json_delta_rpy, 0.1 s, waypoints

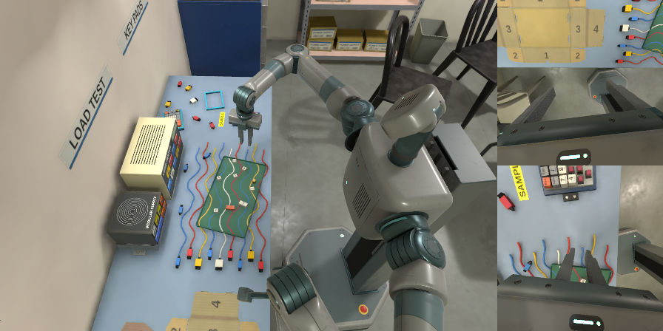R 450 -412 61, 0 0 -100, -92 38 0, 26. L 429 336 273, 0 0 -100, 0 -100 0, 128. Base. Camera 512 476 1119, -5 -58 -81, -100 10 -1

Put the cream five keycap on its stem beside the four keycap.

{"right": {"position": {"x": 16.0, "y": 98.0, "z": -5.0}, "rotation": {"roll": 0.3, "pitch": 0.1, "yaw": -9.2}}, "left": {"position": {"x": 0.0, "y": -0.4, "z": -0.2}, "rotation": {"roll": -0.1, "pitch": -0.1, "yaw": 0.0}}, "base": {"forward": 0.6, "left": 0.2, "turn_left": 0.0}}
